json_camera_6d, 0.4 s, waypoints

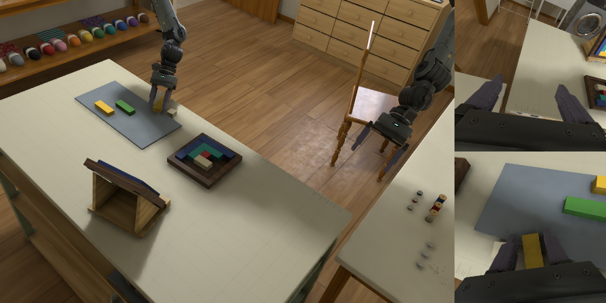R -277 -189 1488, -27 96 5, -95 -28 12, 47. L 406 16 1054, -60 80 0, -76 -57 31, 94. Base. Camera 939, 10 -73 -68
{"right": {"position": [-0.277, -0.189, 1.488], "rotation": [-0.128, 0.016, -0.992, -0.953, -0.278, 0.119], "gripper": 0.047}, "left": {"position": [0.406, 0.016, 1.054], "rotation": [-0.248, -0.188, -0.950, -0.758, -0.574, 0.311], "gripper": 0.094}, "base": [0.000, 0.000, 0.000]}

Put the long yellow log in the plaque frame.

{"right": {"position": [-0.277, -0.187, 1.490], "rotation": [-0.129, 0.018, -0.992, -0.953, -0.278, 0.119], "gripper": 0.007}, "left": {"position": [0.406, 0.016, 1.055], "rotation": [-0.248, -0.188, -0.950, -0.757, -0.574, 0.311], "gripper": 0.094}, "base": [0.000, 0.000, 0.000]}
